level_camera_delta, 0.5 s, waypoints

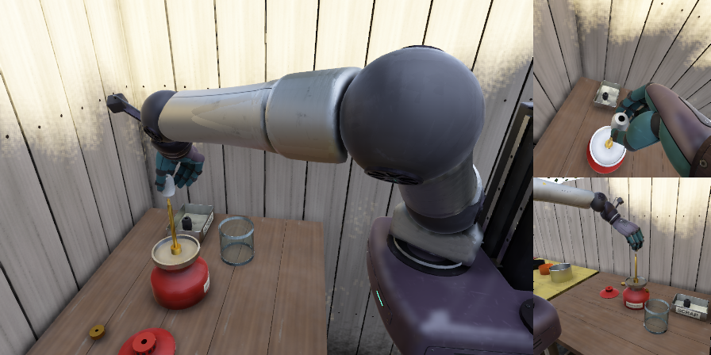R -211 325 606, -39 92 11, 26 0 97, 24, tips 15 28 124, 22 66 125, 4 67 125, -12 61 122, -27 63 109. Base. Camera 1457, 0 46 89, 100 -1 0

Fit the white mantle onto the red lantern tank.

R498585499500500501485t500506499i500496499m500497499r500500500l500500500
